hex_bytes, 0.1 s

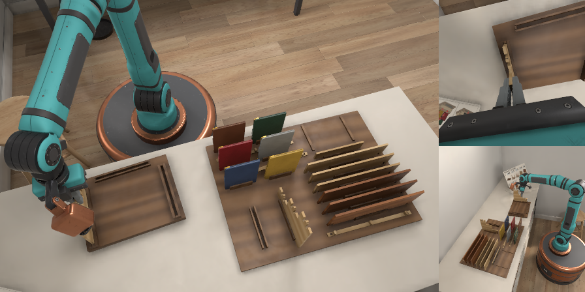R -386 811 311, 3 100 -9, 94 0 34, 5. Base. Camera 930, -1 86 50, 100 1 0

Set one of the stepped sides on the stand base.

80580381D800800800FF2800800800
